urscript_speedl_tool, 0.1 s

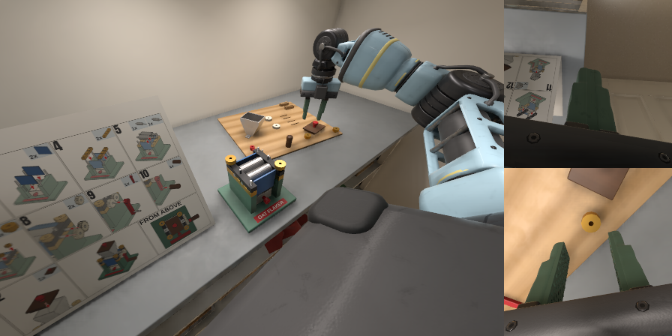R 215 285 565, 0 100 0, 99 0 -15, 40. L -433 139 -141, 0 100 0, -89 0 -45, 0. Base. Head -42 44. Camera 386, 0 69 72, 100 0 0

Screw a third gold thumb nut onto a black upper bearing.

speedl(in_tool([0.000, 0.000, 0.000, 0.00, 0.00, 0.00]), a=5) # right
rq_move(163) # right
speedl(in_tool([0.000, 0.000, 0.000, 0.00, 0.00, 0.00]), a=5) # left
rq_move(255) # left
set_base([0.018, 0.047, -0.06])
set_head([0.00, 0.00])
